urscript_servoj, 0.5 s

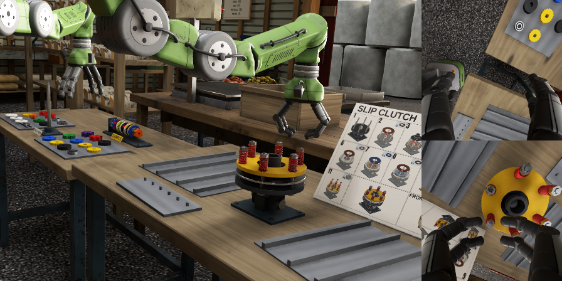R joints 20 27 35 45 128 137 6, 595 -387 1016, 0 -1 -100, -22 98 0, 27, tips 19 -22 131, 18 22 131, -18 22 131, -18 -22 131. L joints 22 37 39 24 137 125 -61, 622 415 1036, 1 0 -100, 100 9 1, 126, tips 19 74 147, 18 -74 147, -18 -74 146, -18 74 147. Torso joints 822. Base. Camera -482 -799 1250, 83 52 -22, 54 -84 6
servoj([0.3525, 0.4792, 0.6113, 0.7818, 2.2391, 2.3829, 0.0995]) # right
rq_move(200) # right
set_thumb([0.019, -0.022, 0.131]) # right
set_index([0.018, 0.022, 0.131]) # right
set_middle([-0.018, 0.022, 0.131]) # right
set_ring([-0.018, -0.022, 0.131]) # right
servoj([0.3857, 0.6439, 0.6890, 0.4234, 2.3830, 2.1757, -1.0591]) # left
rq_move(0) # left
set_thumb([0.019, 0.074, 0.147]) # left
set_index([0.018, -0.074, 0.147]) # left
set_middle([-0.018, -0.074, 0.146]) # left
set_ring([-0.018, 0.074, 0.147]) # left
set_torso([0.822])
set_base([0.000, 0.000, 0.0000])

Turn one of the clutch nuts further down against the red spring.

servoj([0.3402, 0.4375, 0.7351, 0.6634, 2.2783, 2.3240, -0.7023]) # right
rq_move(199) # right
set_middle([-0.018, 0.021, 0.131]) # right
set_thumb([0.018, 0.073, 0.148]) # left
set_index([0.018, -0.073, 0.147]) # left
set_middle([-0.018, -0.075, 0.146]) # left
set_ring([-0.018, 0.075, 0.146]) # left
set_base([0.000, 0.000, -0.0001])
